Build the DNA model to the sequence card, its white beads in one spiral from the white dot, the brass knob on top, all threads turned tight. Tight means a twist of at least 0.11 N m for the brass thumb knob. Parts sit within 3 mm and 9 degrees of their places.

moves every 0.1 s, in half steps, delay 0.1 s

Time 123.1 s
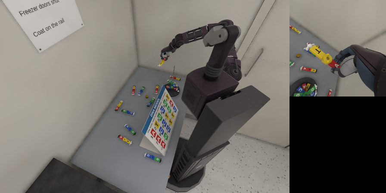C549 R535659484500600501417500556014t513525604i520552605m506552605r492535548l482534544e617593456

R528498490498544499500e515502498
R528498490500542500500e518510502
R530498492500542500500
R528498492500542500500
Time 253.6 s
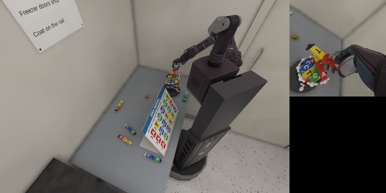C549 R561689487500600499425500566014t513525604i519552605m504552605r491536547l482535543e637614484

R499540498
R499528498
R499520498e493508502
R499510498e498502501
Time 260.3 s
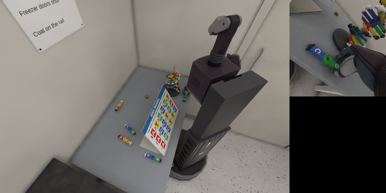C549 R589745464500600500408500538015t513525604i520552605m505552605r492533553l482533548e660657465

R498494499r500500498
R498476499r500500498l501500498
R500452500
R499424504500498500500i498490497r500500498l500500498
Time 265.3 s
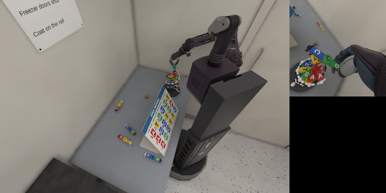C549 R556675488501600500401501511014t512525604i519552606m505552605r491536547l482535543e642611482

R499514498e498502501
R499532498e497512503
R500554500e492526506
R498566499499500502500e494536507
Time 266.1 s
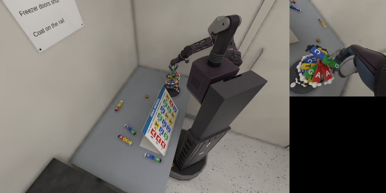C549 R556690488500600500401500511014t512525604i519552606m505552605r491536547l482535543e640619484

R499510498
hold
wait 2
Rt501509497i499495498m500496498
Rt501500500i500499500m500499500
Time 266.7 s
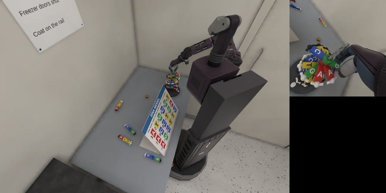C549 R556692488500600500401500511014t512525604i519552606m505552605r491536547l482535543e639620484

Rt500498500i500502500m500502500
Rt500496500i500504500m500504500
Rt500494500i500509500m500508500r500500501l500500501
Rt500494500m500507500r500499505l501498502
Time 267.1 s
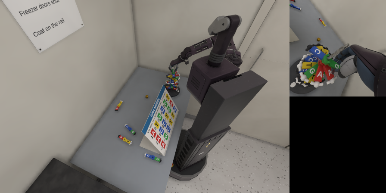C549 R556692488500600500401500511019t512522604i519553606m505554605r491536547l482535543e639620484

Rt501497500r500499504l500498504
Ri501501500l500499503
R499486498r500498503l500500502
R498462499r500498503l500500501
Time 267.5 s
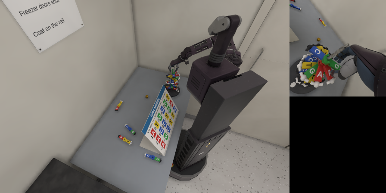C549 R556692488500600500401500511031t512518604i519561606m505561605r491535551l482533546e639620484

R502440515l500500501
R506426543r500500502l500500501
R506432562l501500501
R504446564l501500501
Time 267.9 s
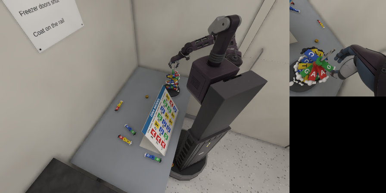C549 R557682492500600500401500511031t513518604i520561606m505561605r491533554l481533547e641615483

R503468545r500501501l501500501
R501484519l500500501
Rl500500502
R499498498
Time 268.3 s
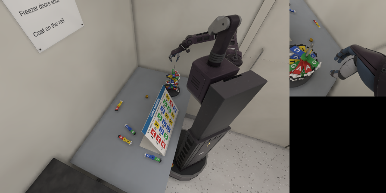C549 R558675502500600500401500511031t513518604i520561606m505561605r492534555l482533549e642613483

hold
hold
B500500505
B500500513
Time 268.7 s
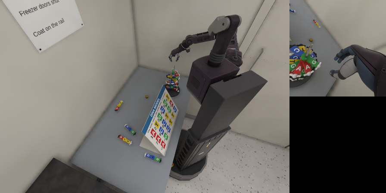C549 R558675502500600500401500511031t513518604i520561606m505561605r492534555l482533550e642613483

B500500523
B500500532
B500500541
B500500549
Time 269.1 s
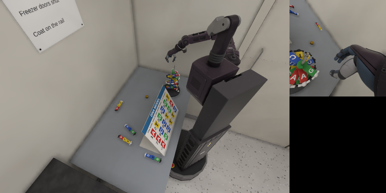C549 R548675499500600500400500503031t513518604i520561606m505561605r492534555l482533550e635613486

B500500557
B500500563
B500500568
B500500575
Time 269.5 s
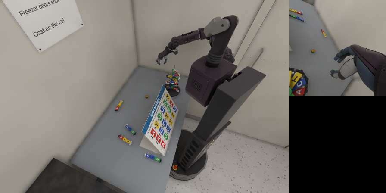C549 R528675491500600500401500486031t513518604i520561606m505561605r492534555l482533550e617613492

B500500579
B500500580
B501500581
B501500582
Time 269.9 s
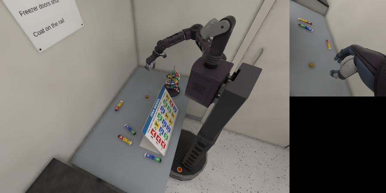C549 R503675473500600500407500463031t513518604i520561606m505561605r492534555l482533550e590613496

B500500580
B500500579
B500500578
B500500572
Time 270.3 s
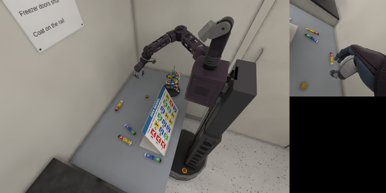C549 R482675451500600500419500442031t513518604i520561606m505561605r492534555l482533550e561613494

B500500567
B500500560
B500500553
B500500547
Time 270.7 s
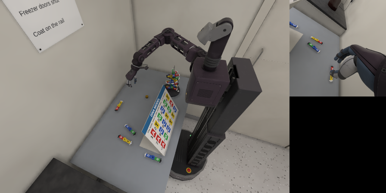C549 R469675427500600500433500426031t513518604i520561606m505561605r492534555l482533550e534613484

B500500538
B500500529
B500500520
B500500509
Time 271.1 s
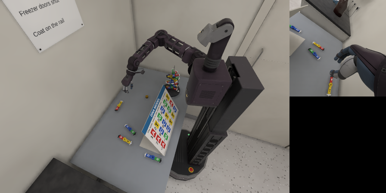C549 R465675416500600500440500420031t513518604i520561606m505561605r492534555l482533550e526613479

hold
hold
R498518484500502500500
R492540467500504500500
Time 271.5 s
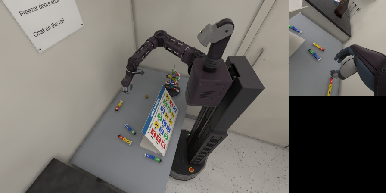C549 R465675415500600500440500420031t513518604i520561606m505561605r492534555l482533550e524613478

R487566448500506500500
R483580438500508500500
R484588432500508500500
R484592432500508502500
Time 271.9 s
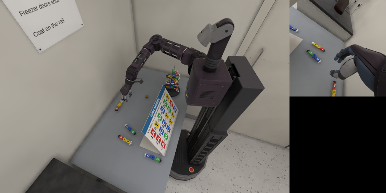C549 R462688405501600500437500422031t513518604i520560606m505561605r492534555l482533550e517618472

R484592432500508502500e455556435
R484590434500508502500
R484590434500508502500
R482592436500508502500
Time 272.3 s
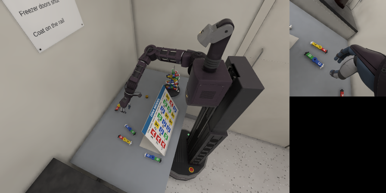C549 R458707392500600500433500426030t513518604i520560606m505561605r492534555l482533550e508629459

R484596444500508500500
R486596452499508502500
R493584471
R499568486500502502500
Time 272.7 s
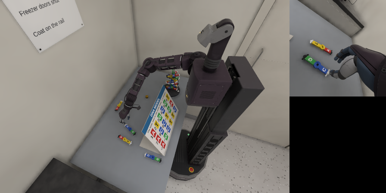C549 R455726382500600500429500429030t513518604i520560606m505561605r492534555l482533550e505644445

R501540498
hold
hold
hold
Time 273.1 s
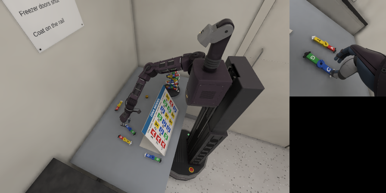C549 R455733381500600500429500429030t513518604i520560606m505561605r492534555l482533550e506651441

R500522498e500508484
R498546499
R499554496
R500546498e513538476
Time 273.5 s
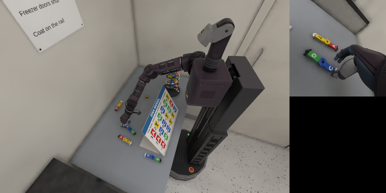C549 R455739381500600500429500429030t513518604i520560606m505561605r492534555l482533550e506653438

R500534500e513534485
R502524500e512526489
R502512500
hold
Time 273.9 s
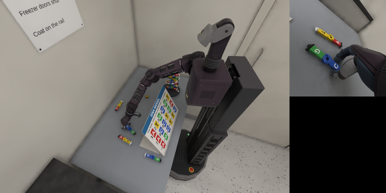C549 R455745381500600500429500429030t513518604i520560606m505561605r492534555l482533550e508660434

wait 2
Rt500504500i500493499m500495500
hold
Rt500504500i500494500m500495500
Rt500504500i500496500m500495500
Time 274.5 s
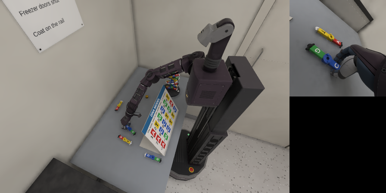C549 R455745381500600500429500429024t513520604i520556605m505558605r492534555l482533550e508660434

Ri500496500m500495500
Rt500503500i500495500m500495500
Rt500499500i499500500m500495500
Rt500503499i499499499m500499499
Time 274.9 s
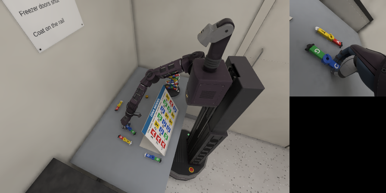C549 R455745381500600500429500429017t513523604i521552605m505552605r492534555l482533550e508660434

Rt501511497i499496498m500496498r500500499l500500499
Rt502519494i499492497m500494496r500500497l501500498
Rt502520494i499491497m500492496
R501498498t501518494i498490497l501500498
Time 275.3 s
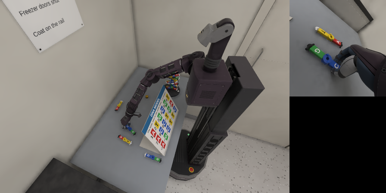C549 R455745381500600500429500429015t513524604i520551605m505551605r492534554l482533549e508660434

R501484498r500500498l501500498
R501462498r500500498
R506434507500498500500r500500498l500500498
R514410523
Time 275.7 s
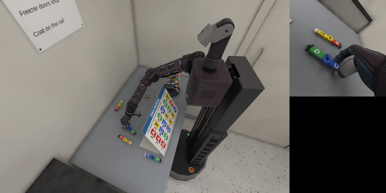C549 R455742381500600500429500429014t513525604i519551605m506551605r492534552l483533547e508658436

R523400544500494500500r500500498l500500498
R531400560500492500500e509424595
R537408567500492500500
R541414575500492498500r500501498l500501498
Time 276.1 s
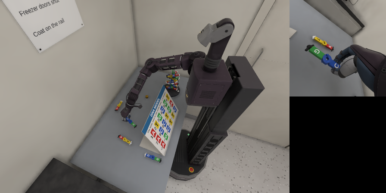C549 R458724389499600500432499427014t513525604i519551605m506551605r492533550l482533545e508646452

R543418574500490498500
R543418576501490498500
R543418576501490498500
R542418578501490498500e558428568
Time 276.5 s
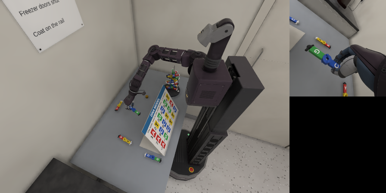C549 R466707404499600500436499423014t513525604i519551605m506551605r492534548l482534543e516632470

R542420578500490498500r500501499l500501500
R542420578500490498500
R542418578500490498500
R542418578500490498500
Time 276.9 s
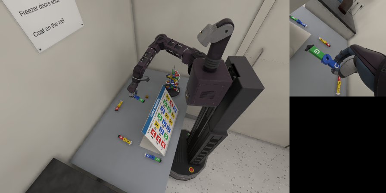C549 R474691420499600500441499419014t513525604i519551605m506551605r492535547l482535543e529620483

R541418576500490498500
R541418576501490498500e585480537
R541418576501490498500e584484531
R541420576500490498500e574492523
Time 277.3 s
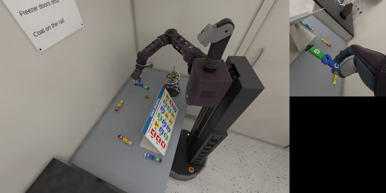C549 R482675436499600500446500416014t513525604i519551605m506551605r492535547l482535543e546616492

R535426570500492498500
R528440557500494500500
R520458538500494500500
hold
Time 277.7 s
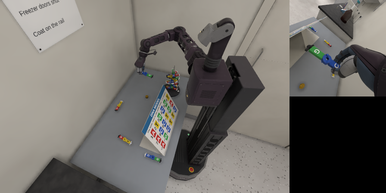C549 R489661450499600500450499413014t513525604i519551605m506551605r492535547l482535543e559615496

hold
R500500498
hold
hold
